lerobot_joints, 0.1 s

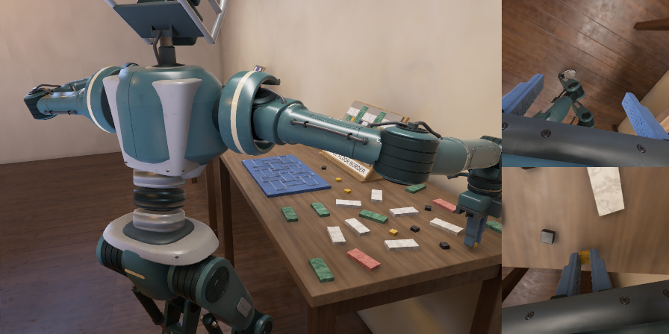R joints 103 108 -112 82 -92 80 -86, 234 -672 27, -1 0 -100, 88 -48 -1, 15. L joints 132 100 -118 127 -87 104 -90, 293 411 151, 0 0 -100, 86 -50 0, 110. Torso joints 400. Base. Camera -614 -585 485, 81 47 -36, 49 -87 -3
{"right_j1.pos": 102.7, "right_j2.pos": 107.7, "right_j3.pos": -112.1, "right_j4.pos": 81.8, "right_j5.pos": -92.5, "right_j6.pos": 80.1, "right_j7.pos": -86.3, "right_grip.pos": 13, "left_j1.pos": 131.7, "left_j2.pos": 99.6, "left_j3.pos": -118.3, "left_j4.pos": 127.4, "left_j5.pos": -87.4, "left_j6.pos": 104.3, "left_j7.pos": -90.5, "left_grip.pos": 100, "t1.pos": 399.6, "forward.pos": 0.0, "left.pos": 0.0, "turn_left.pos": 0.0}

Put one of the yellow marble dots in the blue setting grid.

{"right_j1.pos": 101.9, "right_j2.pos": 108.7, "right_j3.pos": -108.3, "right_j4.pos": 88.2, "right_j5.pos": -93.6, "right_j6.pos": 83.4, "right_j7.pos": -80.6, "right_grip.pos": 0, "left_j1.pos": 131.7, "left_j2.pos": 99.6, "left_j3.pos": -118.3, "left_j4.pos": 127.3, "left_j5.pos": -87.4, "left_j6.pos": 104.3, "left_j7.pos": -90.5, "left_grip.pos": 100, "t1.pos": 399.7, "forward.pos": -0.1, "left.pos": 0.1, "turn_left.pos": 0.0}
